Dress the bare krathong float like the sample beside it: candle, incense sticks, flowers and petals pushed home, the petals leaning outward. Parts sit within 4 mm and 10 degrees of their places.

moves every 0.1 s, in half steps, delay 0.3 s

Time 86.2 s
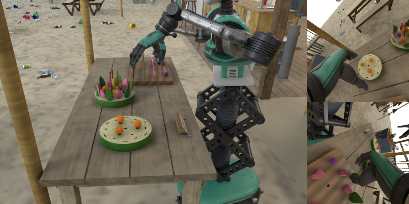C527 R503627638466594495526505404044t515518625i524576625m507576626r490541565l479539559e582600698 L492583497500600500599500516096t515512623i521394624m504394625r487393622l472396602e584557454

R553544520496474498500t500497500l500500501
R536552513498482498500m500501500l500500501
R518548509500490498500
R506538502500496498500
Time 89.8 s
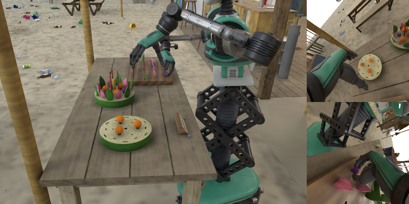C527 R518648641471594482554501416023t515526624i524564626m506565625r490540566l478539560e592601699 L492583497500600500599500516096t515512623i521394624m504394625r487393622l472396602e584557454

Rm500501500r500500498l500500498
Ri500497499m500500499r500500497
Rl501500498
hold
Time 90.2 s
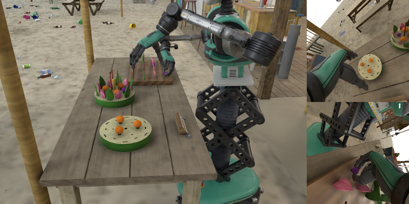C527 R518648641471594482554501416023t515525624i523564626m506562625r490540566l478539560e592601699 L492583497500600500599500516096t515512623i521394624m504394625r487393622l472396602e584557454

hold
R500486500
R500472500
R500460500
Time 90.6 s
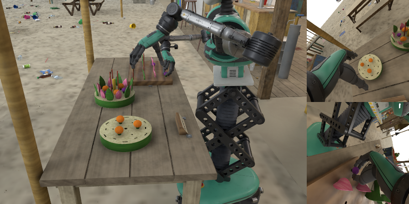C527 R518648641471594482554501416022t515526625i524563625m506563625r490540563l479539557e592601699 L492583497500600500599500516096t515512623i521394624m504394625r487393622l472396602e584557454

R500452500
R496434498
R490418496500504498500
R476408491500510500500
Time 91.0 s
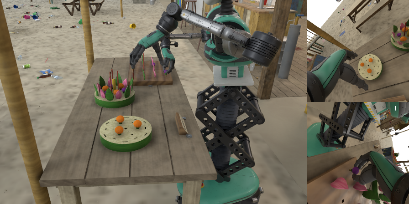C527 R518643641471594482554501416022t515526625i524563625m506563625r490540563l479539557e592600700 L492583497500600500599500516096t515512623i521394624m504394625r487393622l472396602e584557454

R459410484500516500500
R437432476500526500500
R421458469500532500500
R423486471500530500500
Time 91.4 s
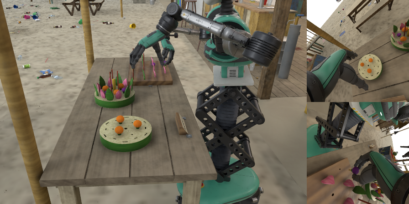C527 R516626640470594483551501414022t515526625i524563625m506563625r490540563l479539557e587598700 L492583497500600500599500516096t515512623i521394624m504394625r487393622l472396602e584557454

R437504478500526502500
R464508487498516502500
hold
hold
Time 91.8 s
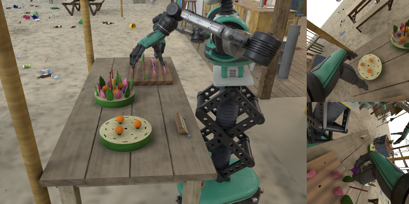C527 R501616635468594489533500406022t515526625i524563625m506563625r490540563l479539557e573600695 L492584497500600500599500516096t515512623i521394624m504394625r487393622l472396602e584557454

hold
hold
hold
B500502502
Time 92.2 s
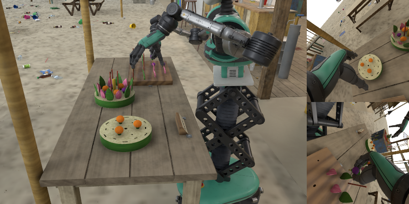C527 R496617633467594491526500403022t515526625i524563625m506563625r490540563l479539557e571601694 L492583497500600500599500516096t515512623i521394624m504394625r487393622l472396602e584557454

B500508509
B500517519
R498498494502500500500 B500526529
B500535537
B500542545
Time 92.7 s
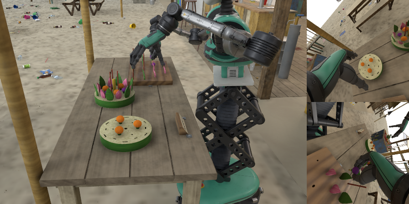C527 R495618632467594490527499404022t515526625i524563625m506563625r490540563l479539557e570601692 L493583495500600499599500517096t515512623i521394624m504394625r487393622l472396602e585557452

B499548552
B499552558
B498556562
B498558564
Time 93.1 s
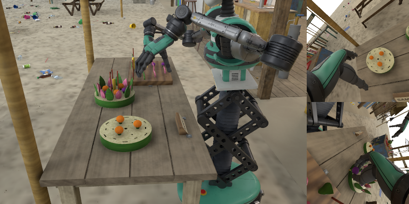C527 R488618607468594487537500407022t515526625i524563625m506563625r490540563l479539557e555601675 L500583471500600499596500527096t515512623i521394624m504394625r487393622l472396602e596557438

B498559564
B498557563
B498555561
B499551557
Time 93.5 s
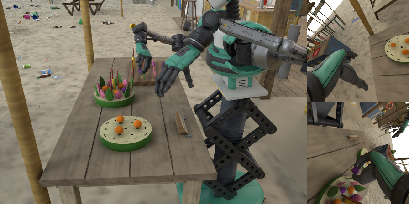C527 R481618563471594482553500415022t515526625i524563625m506563625r490540563l479539557e536601643 L517584431500600500590500544096t515512623i521394624m504394625r487393622l472396602e619557417

B499546551
B499540544
B500533535
B500524526
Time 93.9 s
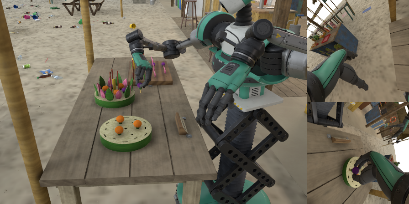C527 R483617519475594477568500426022t515526625i524563625m506563625r490540563l479539557e522601607 L542584396500600500581500559096t515512623i521394624m504394625r487393622l472396602e644557400

B500515517
hold
hold
hold
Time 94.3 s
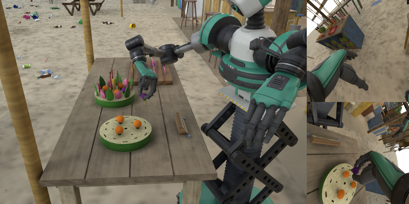C527 R488617492477594475575501434022t515526625i524563625m506563625r490540563l479539557e517601584 L561584376500600500574500568096t515512623i521394624m504394625r487393622l472396602e661557392

hold
hold
hold
hold
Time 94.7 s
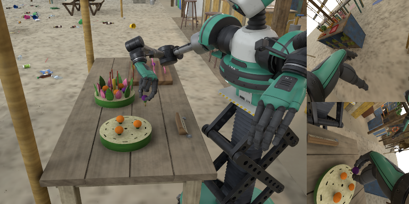C527 R489618490478594474576500435022t515526625i524563625m506563625r490540563l479539557e516601582 L562583375500600500573500569096t515512623i521394624m504394625r487393622l472396602e663557392

hold
R500500502
hold
hold
